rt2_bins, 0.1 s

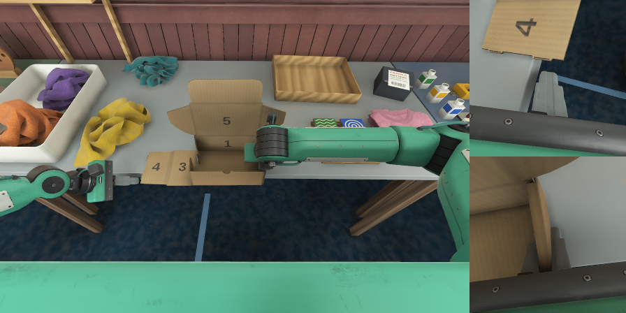R 521 -81 786, 45 1 -89, 1 -100 0, 9. L 457 321 754, 41 -58 -71, -90 -11 -43, 0. Base. Head 0 54. Camera 126 2 1342, 59 0 -81, 0 -100 0

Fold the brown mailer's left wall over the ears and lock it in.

0 128 128 128 128 128 128 245 127 120 127 128 128 128 254 128 128 128 128 128
